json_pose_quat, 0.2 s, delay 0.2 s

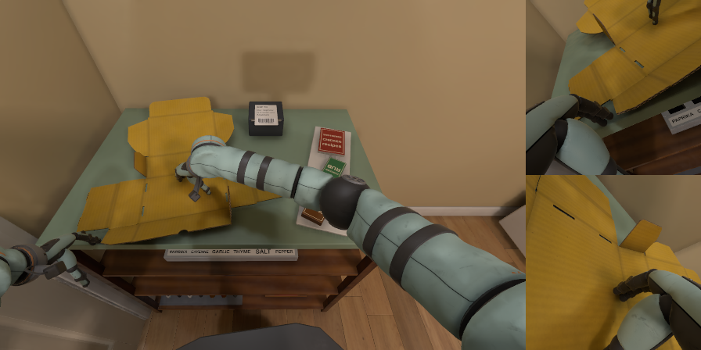R 549 128 12, 13 -7 -99, 59 81 2, 81, tips 13 -11 102, 18 89 104, 4 90 105. L 352 338 23, -7 -22 -97, -98 -17 10, 81, tips 13 11 103, 18 -89 104, 4 -90 105. Base. Camera 119 -10 537, 64 -9 -76, -12 -99 1
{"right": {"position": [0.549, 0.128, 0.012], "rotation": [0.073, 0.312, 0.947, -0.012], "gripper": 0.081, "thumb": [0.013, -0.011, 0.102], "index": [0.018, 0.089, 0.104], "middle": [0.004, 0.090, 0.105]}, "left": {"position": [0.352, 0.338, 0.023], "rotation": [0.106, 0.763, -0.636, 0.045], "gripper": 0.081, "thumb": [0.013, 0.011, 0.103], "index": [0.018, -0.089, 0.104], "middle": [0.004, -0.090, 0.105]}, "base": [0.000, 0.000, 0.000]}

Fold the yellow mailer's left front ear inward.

{"right": {"position": [0.549, 0.128, 0.002], "rotation": [0.069, 0.309, 0.949, -0.016], "gripper": 0.073, "thumb": [0.015, -0.005, 0.103], "middle": [0.006, 0.084, 0.107]}, "left": {"position": [0.354, 0.336, 0.020], "rotation": [0.172, 0.756, -0.621, 0.120], "index": [0.018, -0.088, 0.104]}}
